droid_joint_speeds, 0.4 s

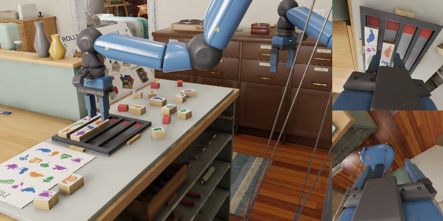R joints 0 -17 130 0 -113 0, 315 -216 105, 0 0 -100, 0 -100 0, 94. L joints 45 18 84 0 -102 -109, 414 544 70, 0 0 -100, -90 -43 0, 39. Torso joints 793. Base. Camera -479 929 456, 76 -54 -37, -59 -81 -3

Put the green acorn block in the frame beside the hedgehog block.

[0.01, 0.00, 0.00, 0.00, 0.00, -0.01, 0.00, 0.03, -0.39, 0.57, 0.00, -0.17, 0.60, 0.52, 0.000, 0.000, 0.000, 0.000]
